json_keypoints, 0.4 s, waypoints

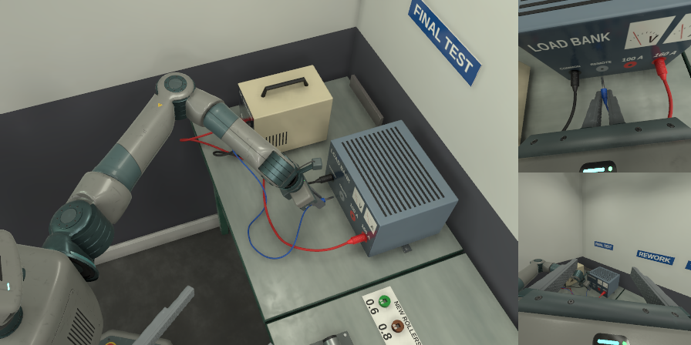R 466 8 582, 40 91 -7, 91 -41 -6, 128. L 579 568 61, 44 26 -86, 51 -86 0, 13. Base. Camera 559 -203 1250, -11 57 -81, 98 18 -1
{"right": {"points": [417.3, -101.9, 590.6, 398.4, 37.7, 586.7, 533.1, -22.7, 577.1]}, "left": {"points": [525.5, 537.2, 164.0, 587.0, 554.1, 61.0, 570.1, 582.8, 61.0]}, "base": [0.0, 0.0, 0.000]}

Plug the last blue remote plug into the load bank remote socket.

{"right": {"points": [417.5, -102.1, 590.3, 398.6, 37.6, 586.5, 533.4, -22.8, 577.0]}, "left": {"points": [532.9, 542.5, 160.5, 591.4, 564.3, 57.6, 581.5, 581.9, 57.6]}, "base": [0.1, -0.1, 0.000]}
